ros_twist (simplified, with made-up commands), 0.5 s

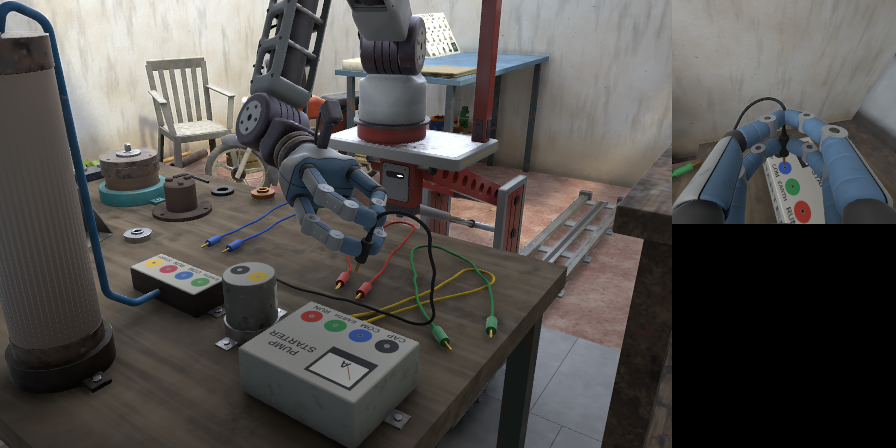R 950 391 164, 40 88 -24, 91 -36 20, 0, tips 18 -3 147, 18 6 147, -18 10 145, -18 -11 145. Camera 1405 702 395, -73 -57 -38, -61 80 -1

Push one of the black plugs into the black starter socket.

twist: {linear: {x: 0.042, y: 0.073, z: -0.075}, angular: {x: 0.54, y: 0.07, z: -0.41}}
gripper: {position: 0.000}
thumb: {thumb_x: 0.000, thumb_y: 0.000, thumb_z: 0.000}
index: {index_x: 0.000, index_y: 0.000, index_z: 0.000}
middle: {middle_x: 0.000, middle_y: 0.000, middle_z: 0.000}
ring: {ring_x: 0.000, ring_y: 0.000, ring_z: 0.000}
